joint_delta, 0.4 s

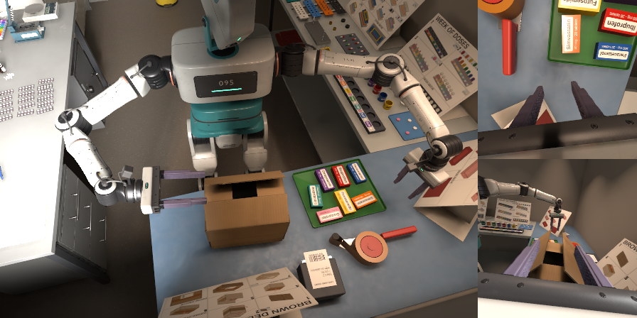R joints 70 61 -71 95 -20 59 -82, 471 -104 305, -1 99 -14, 100 1 0, 76. L joints 108 70 -122 60 -76 80 -81, 453 609 103, 0 -1 -100, -92 -38 1, 60. Torso joints 379. Base. Camera 886 -32 1086, -54 5 -84, 11 99 -1

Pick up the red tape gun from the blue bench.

R500500500500500501499500 L437463512377536482368500 B500500500
